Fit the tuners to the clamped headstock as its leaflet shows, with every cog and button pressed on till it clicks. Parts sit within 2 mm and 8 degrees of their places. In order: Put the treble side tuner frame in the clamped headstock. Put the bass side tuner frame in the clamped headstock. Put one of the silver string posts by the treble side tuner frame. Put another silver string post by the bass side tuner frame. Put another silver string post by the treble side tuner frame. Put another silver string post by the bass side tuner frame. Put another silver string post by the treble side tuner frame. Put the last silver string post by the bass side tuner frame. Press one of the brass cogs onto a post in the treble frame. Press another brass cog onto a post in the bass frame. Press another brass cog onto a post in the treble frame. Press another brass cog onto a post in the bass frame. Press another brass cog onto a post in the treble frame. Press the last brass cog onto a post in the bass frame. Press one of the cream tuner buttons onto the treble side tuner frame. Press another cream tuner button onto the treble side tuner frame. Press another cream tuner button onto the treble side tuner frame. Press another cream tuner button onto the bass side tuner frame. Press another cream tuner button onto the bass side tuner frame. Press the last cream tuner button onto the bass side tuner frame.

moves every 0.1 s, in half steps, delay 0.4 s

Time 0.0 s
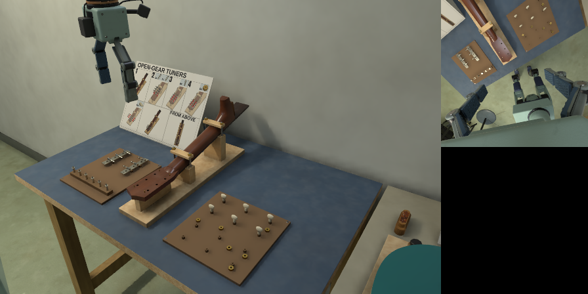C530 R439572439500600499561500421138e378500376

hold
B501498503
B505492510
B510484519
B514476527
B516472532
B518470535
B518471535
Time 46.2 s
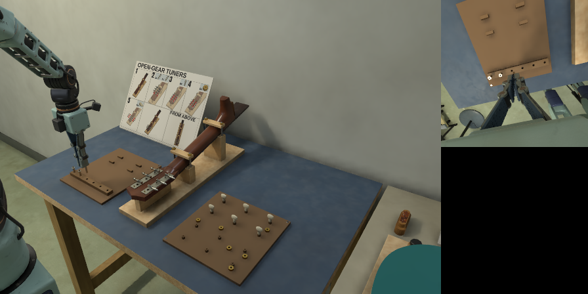C530 R386647486500600501581500442002e381522417

R593476461
R594480460
R597484459
R591490461
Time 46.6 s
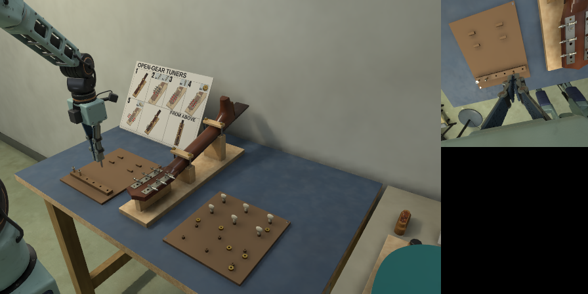C530 R404637478500600501581501442002e390514409

R585496464
R562508474
R538518484
R514524494
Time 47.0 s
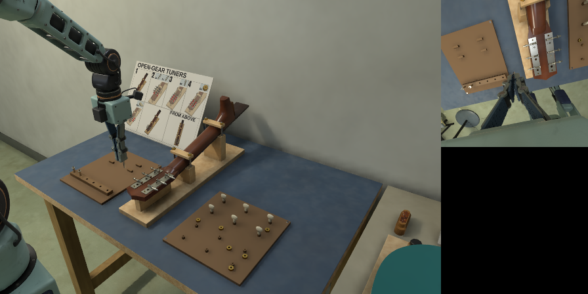C530 R425633469500600501581501442002e397511403

R503522499
R500520500
R500518500
R500512500
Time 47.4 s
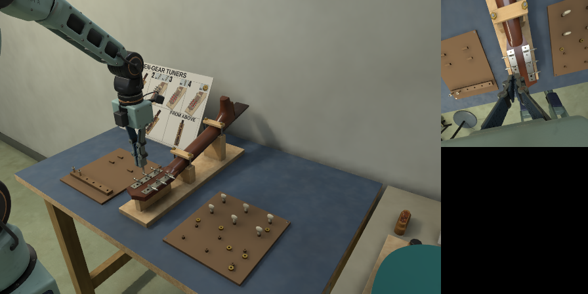C530 R439634463499600500581501442002e403511403

R500504500
hold
hold
R500514500
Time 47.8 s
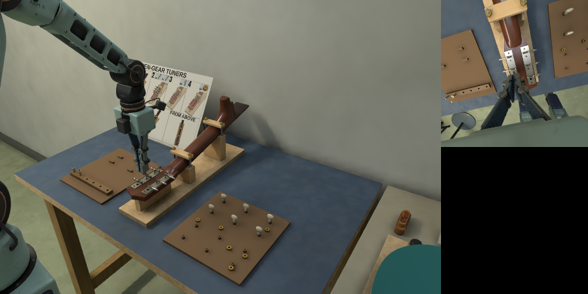C530 R440639463500600500581500442002e403513405

R500530500
R500532500
R500526500
R500514500
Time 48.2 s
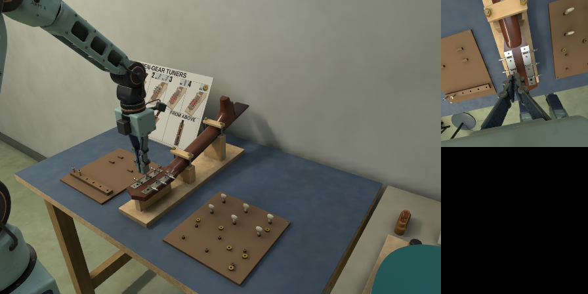C530 R440639463500600500581500442002e403513405

hold
hold
R500502500500500500514
R500502500500500500508
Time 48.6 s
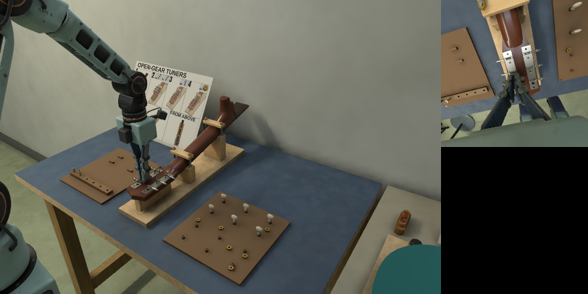C530 R439646463500600500581500442002e405515409

R500500500
hold
R500490500
R500472500
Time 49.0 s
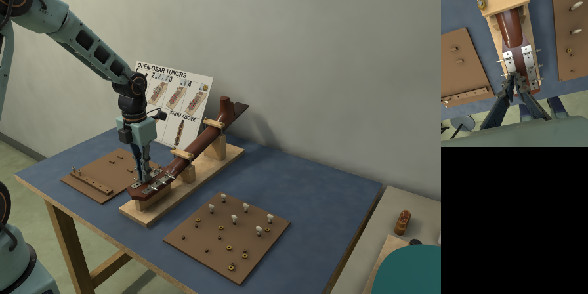C530 R439646463500600500581500442012e405515409

R490466506
R473472513
R449484523
R427492534
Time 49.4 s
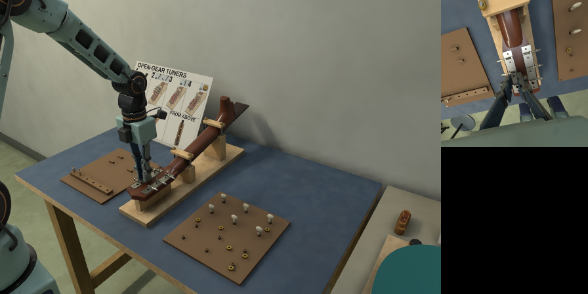C530 R439644463500600500581500442014e404515409

R412500541
R412506541e458512518
R409510542
R407512543
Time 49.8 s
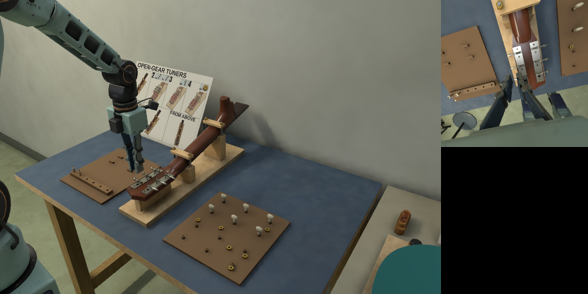C530 R432639467500600500581500441014e401513406

R409514542
R412518541
R409520542
R408522541
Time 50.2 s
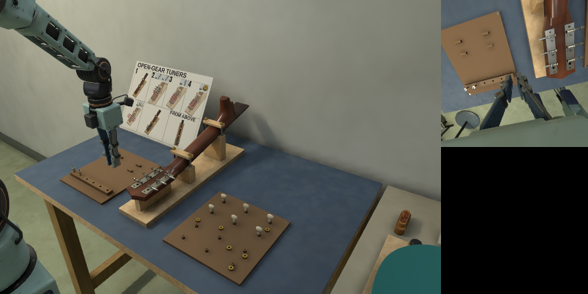C530 R411640476500600500581500442014e392515409

R414526538
R422532535
R442532528
R466532516
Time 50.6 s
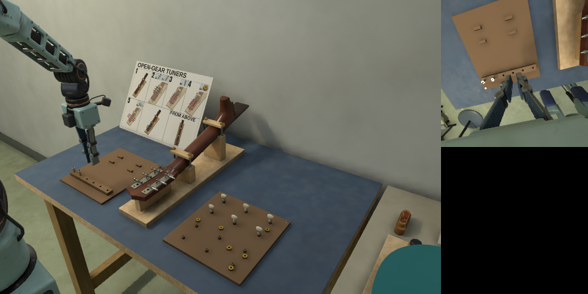C530 R392644485501600500581499442014e384520415

R486524506
hold
hold
hold
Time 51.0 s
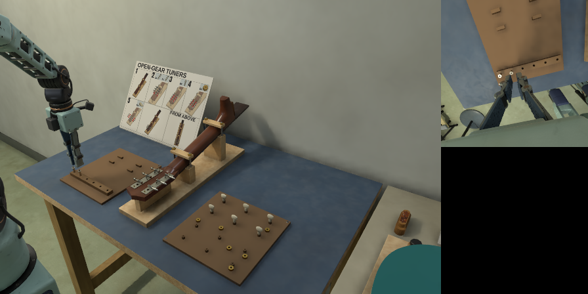C530 R377651492501600500581499442014e376527422

R502500501
hold
hold
hold
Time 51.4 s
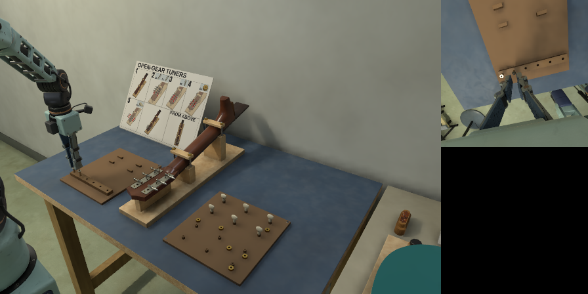C530 R376653493500600500581500442014e375529423

R500510500
R500520500
R500524500
R502518501
R500510500
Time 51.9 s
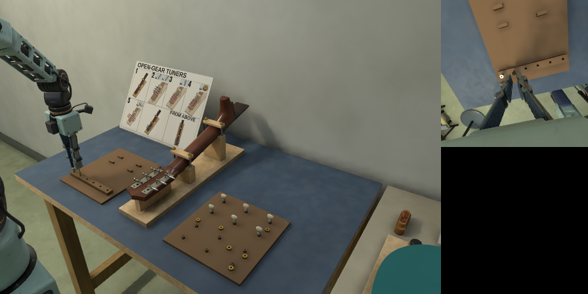C530 R376653493500600500581500442014e376529423

hold
hold
R500500500499500502486
hold
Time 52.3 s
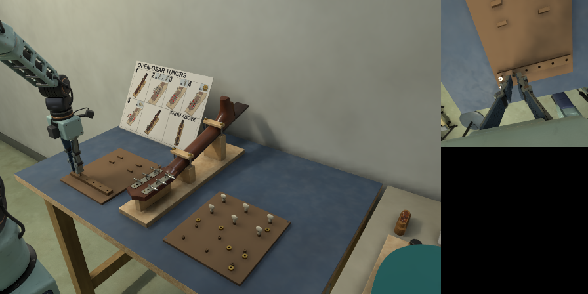C530 R376658493500600500581500442014e375531425

hold
hold
hold
hold
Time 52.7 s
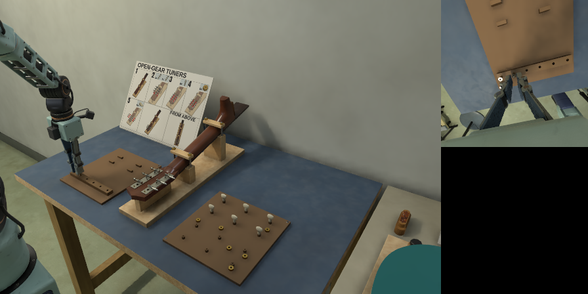C530 R376658493500600500581500442012e376531425

hold
hold
R500478500
R501458498
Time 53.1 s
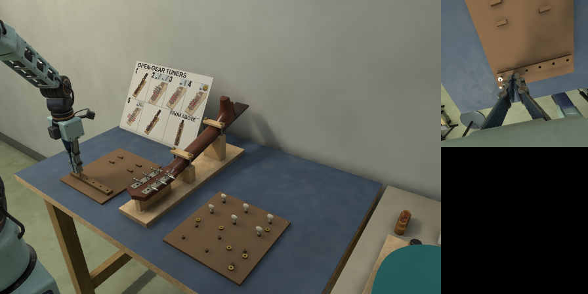C530 R376658493500600500581500441002e376531425

R510452494
R524456485
R545458472e515464467
R566458458
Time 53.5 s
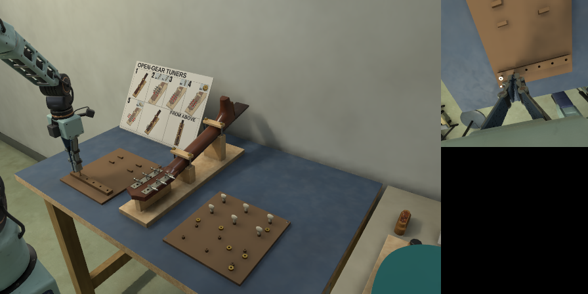C530 R376655493499600500581500442002e376531425

R576464452
R581468450
R585472448
R583474447
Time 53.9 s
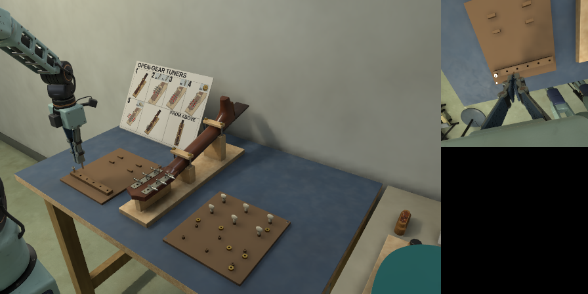C530 R383645488499600500581501442002e378524418

R584476445
R584478445
R586480446499500497500
R586484446
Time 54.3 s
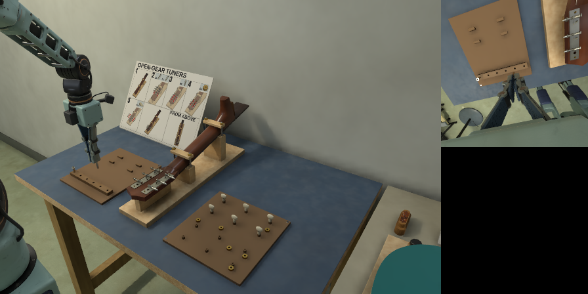C530 R401638477499600500581501442002e387515409

R583486447
R586488446
R580496448
R573504453
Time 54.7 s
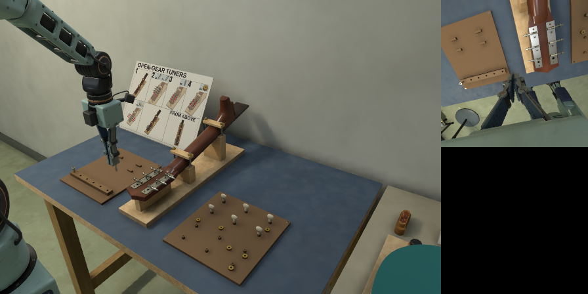C530 R420633465500600501581501442002e394509400

R551514468
R529522484
R510524494
R501522498e498508517
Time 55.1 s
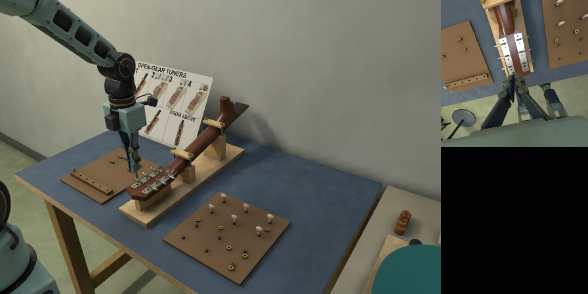C530 R438632453499600500581501442002e401507394

R500520500
R500518500
R500512500
hold
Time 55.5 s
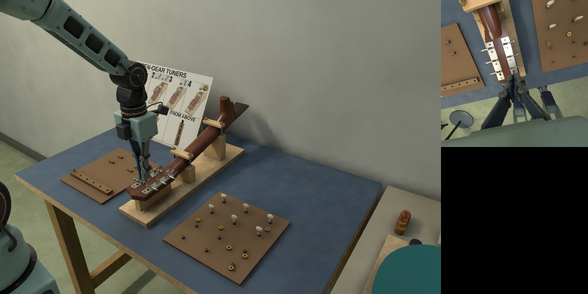C530 R443636449500600500581500442002e404508396

hold
R500514500
R500528500
R500532500
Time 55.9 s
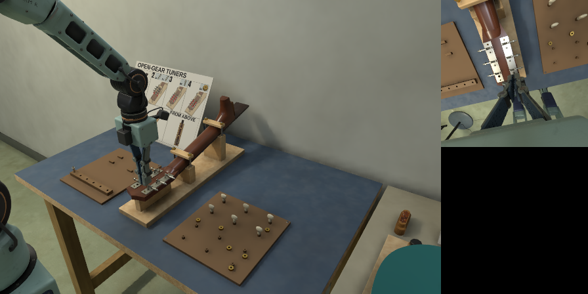C530 R443639449500600500581500442002e404509398

R500526500
R500514500
hold
hold
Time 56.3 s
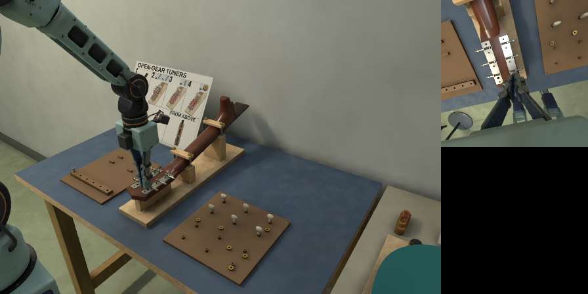C530 R443643449500600500581500442002e404510400

R501500498500502500514
R501500498500500500508
hold
hold
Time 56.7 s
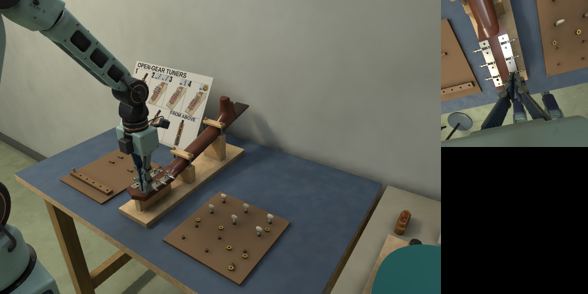C530 R443646449500600500581500442002e405511402

R499490502
R499472502
R488462510
R468466521
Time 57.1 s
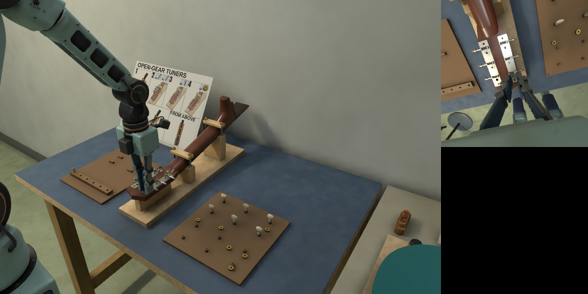C530 R443646449500600500581500442014e405511402

R444478536
R423488550
R412496557
R410502558
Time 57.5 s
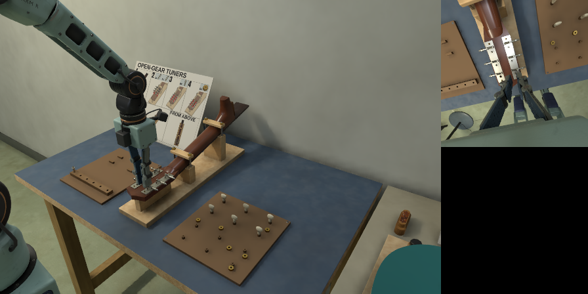C530 R441640451500600501581500442014e404509399

R407506559
R410508558e461518531
R411510557e460522533
R407512559e461526534
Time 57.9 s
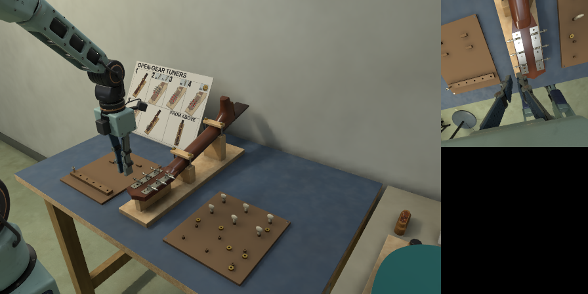C530 R425637462500600500581500442014e398509400

R410514558e463528535
R410518558e462532537
R412520557e462534537
R412522557e461540538
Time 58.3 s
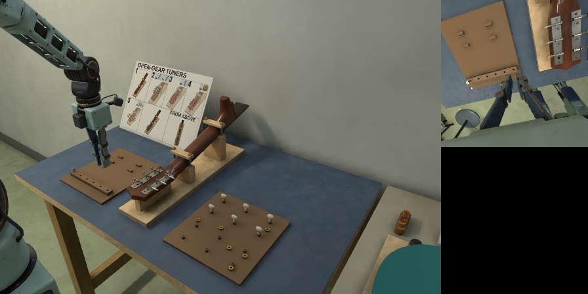C530 R405639475501600500581499442014e389513407

R414526554501500503500e461544538
R418534551
R437538541
R464536524
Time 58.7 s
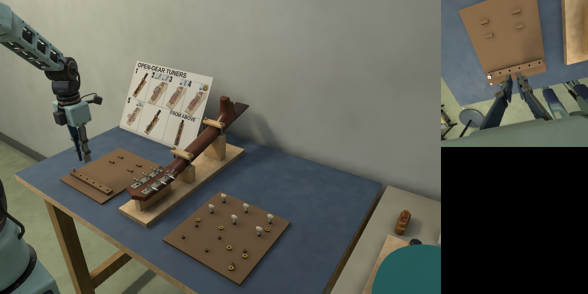C530 R385643488501600500581499441014e380521415

R485526510
R498510504
hold
hold
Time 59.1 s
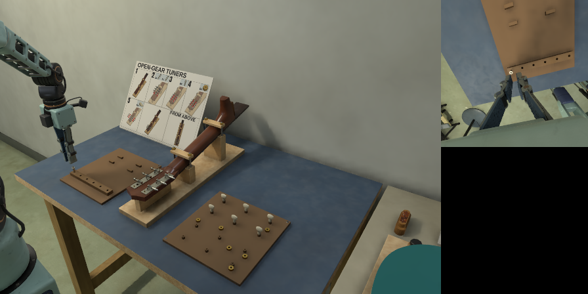C530 R370651497500600499581499442014e372531424

hold
hold
hold
hold
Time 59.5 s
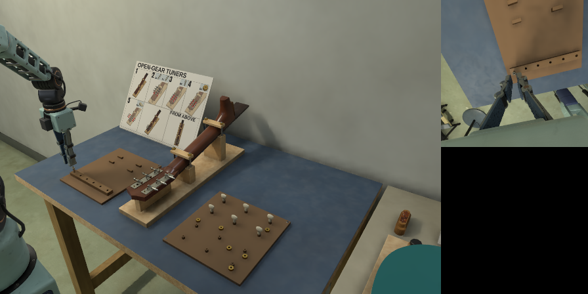C530 R369653498500600500581500441014e371533426

R500512500
R498522499
R499522497
R500518500
R500510500
hold
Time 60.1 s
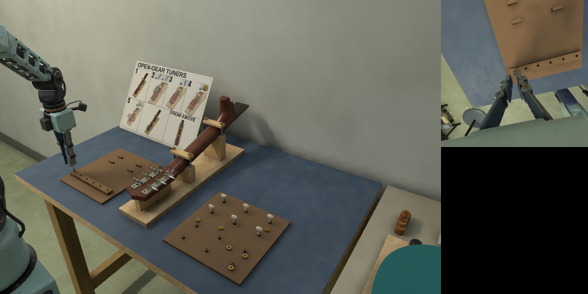C530 R369654498500600500581500441014e371534426

hold
R500500500500500500486
hold
hold
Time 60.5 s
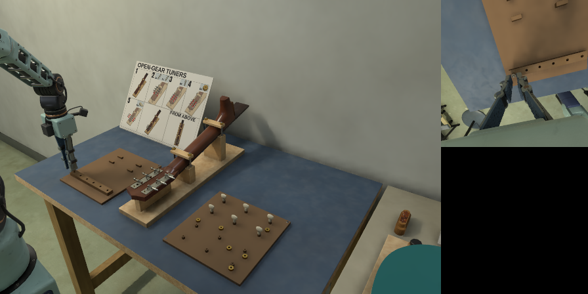C530 R369658498500600500581500441014e371535427

hold
hold
hold
hold
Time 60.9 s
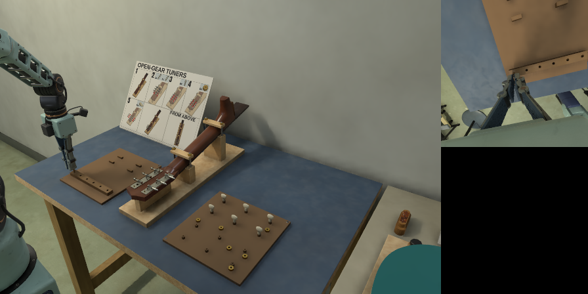C530 R369658498500600500581500441003e371535427

hold
R500478500
R503454499
R515440490
R528436481
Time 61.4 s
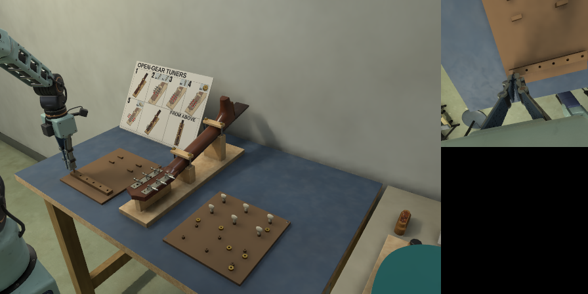C530 R369658498500600500581500441002e371535427

R552442467
R575450454
R586460446
R587468444
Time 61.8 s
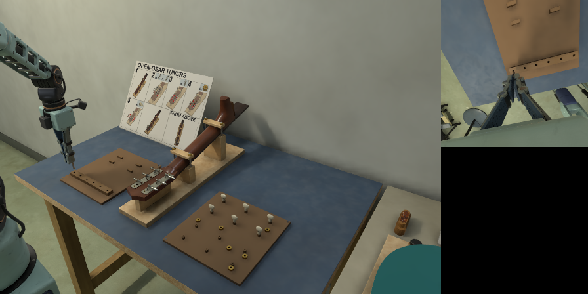C530 R370650497500600500581501442002e372531424

R589474443
R589476443
R592480443
R595484442
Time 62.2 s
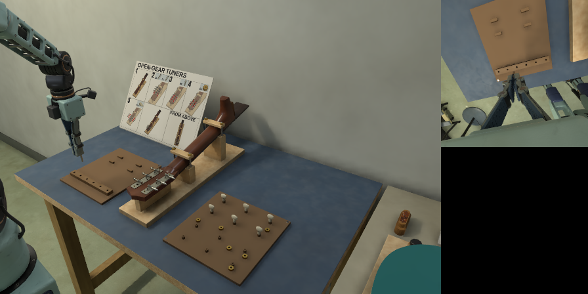C530 R385638488499600501581501441002e380519414

R592488443
R589490443e521484473
R589496443499500497500e521488477
R583504447
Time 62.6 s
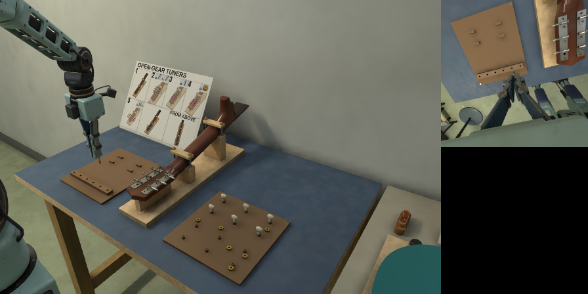C530 R404633475499600501581501442002e389512404

R566516458
R539524478
R516526491
R505524498
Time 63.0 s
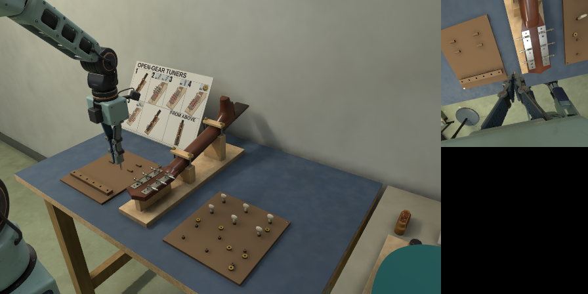C530 R424631462499600501581501442002e396508398

R500522500
R500518500
R498510499
hold
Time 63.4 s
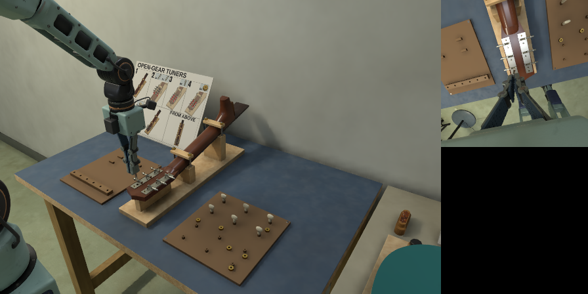C530 R434635456500600500581500442002e400508398

hold
hold
R502516501
R502530501
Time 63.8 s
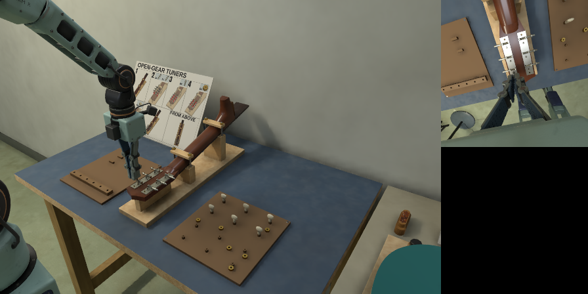C530 R434639456500600500581500442002e400510400

R500532500
R500524500
R500514500
hold
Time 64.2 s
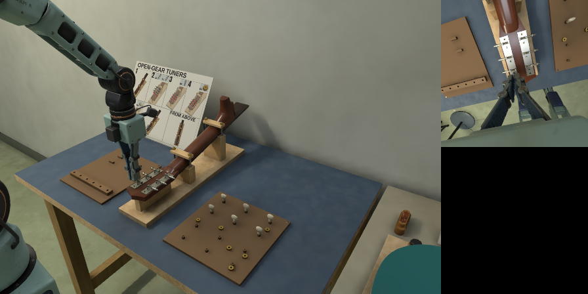C530 R434641456500600500581500442002e400510401

hold
R500500500500500500514
R500500500500500500508
hold
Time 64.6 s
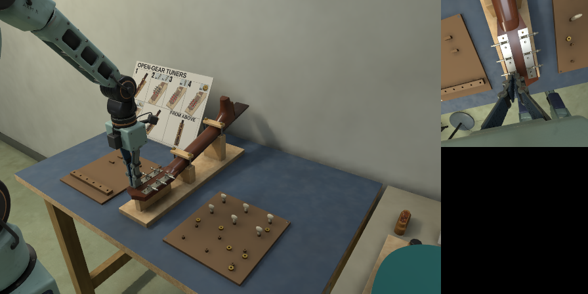C530 R434646456500600500581500442002e401512405

hold
R500492500500500500505
R500474500
R511464497
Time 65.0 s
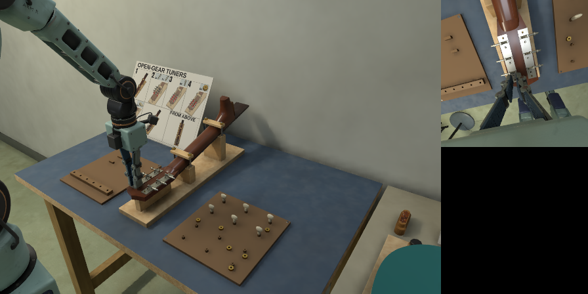C530 R434646456500600500581500441014e401512404

R527470487
R551482477
R573492469
R587502465498500499500
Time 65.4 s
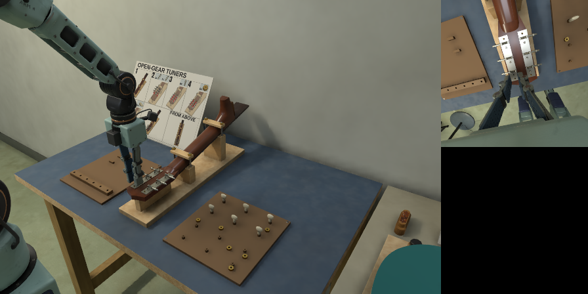C530 R435642456500600501581500442019e401511403

R590510464
R591516462
R591522461e542520518
R588526463
